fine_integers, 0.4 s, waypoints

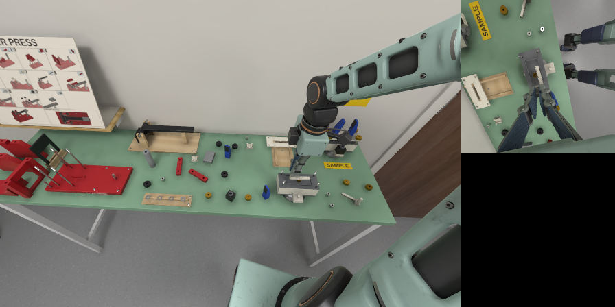R 396 64 142, 0 0 -100, -97 -23 0, 7. Base. Camera -7 157 653, 61 18 -77, 29 -96 0
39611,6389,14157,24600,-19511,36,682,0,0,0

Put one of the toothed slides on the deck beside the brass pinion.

39523,6452,13416,24604,-19602,-48,0,1,4,0
